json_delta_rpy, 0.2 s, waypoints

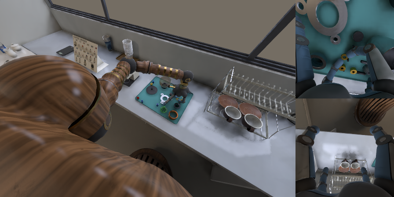R 365 -470 1302, 0 0 -100, 61 79 0, 195, tips 0 -110 179, 109 0 179, 0 109 179, -109 0 179. L 684 116 887, 0 1 -100, 48 88 1, 21, tips 0 20 163, 144 0 159, 0 -20 163, -146 0 158. Base. Camera 95 39 1653, 47 33 -82, 57 -82 0

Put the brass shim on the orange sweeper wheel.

{"right": {"position": {"x": -0.4, "y": 0.1, "z": 0.2}, "rotation": {"roll": 0.1, "pitch": 0.0, "yaw": 0.4}, "middle": {"middle_x": 0.0, "middle_y": -0.1, "middle_z": 0.0}, "ring": {"ring_x": 0.1, "ring_y": 0.0, "ring_z": 0.0}}, "left": {"rotation": {"roll": -0.3, "pitch": 0.0, "yaw": -0.3}, "grip": 0.01, "thumb": {"thumb_x": 0.0, "thumb_y": -5.6, "thumb_z": -0.1}, "index": {"index_x": 1.4, "index_y": 0.0, "index_z": -1.4}, "middle": {"middle_x": 0.0, "middle_y": 5.6, "middle_z": 0.0}, "ring": {"ring_x": 0.7, "ring_y": 0.0, "ring_z": 0.8}}, "base": {"forward": -0.1, "left": 0.4, "turn_left": 0.0}}
